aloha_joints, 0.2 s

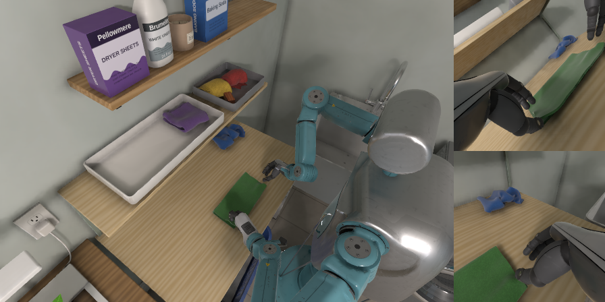R joints 107 6 -121 125 -125 96 26, 428 -46 908, 49 35 -80, 40 -90 -16, 29, tips 15 25 124, 21 68 125, 4 69 125. L joints 81 78 -117 142 -26 -46 99, 410 210 901, 44 -20 -88, -81 33 -48, 29, tips 15 -25 124, 21 -69 125, 4 -69 126. Torso joints 283. Base. Camera 229 590 1787, 36 -56 -75, -82 -57 3
[1.415, 1.366, -2.044, 2.484, -0.461, -0.795, 1.733, 0.30, 0.015, -0.025, 0.124, 0.021, -0.069, 0.125, 0.004, -0.069, 0.126, 1.875, 0.097, -2.116, 2.180, -2.186, 1.672, 0.458, 0.30, 0.015, 0.025, 0.124, 0.021, 0.068, 0.125, 0.004, 0.069, 0.125, 0.283, 0.000, 0.000, 0.000]

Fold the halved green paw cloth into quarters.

[1.521, 1.417, -2.047, 2.494, -0.224, -0.655, 1.530, 0.30, 0.015, -0.025, 0.124, 0.021, -0.069, 0.125, 0.004, -0.069, 0.126, 1.917, 0.113, -2.131, 2.225, -2.185, 1.673, 0.399, 0.31, 0.015, 0.025, 0.124, 0.021, 0.069, 0.125, 0.004, 0.070, 0.125, 0.283, 0.000, 0.000, 0.000]
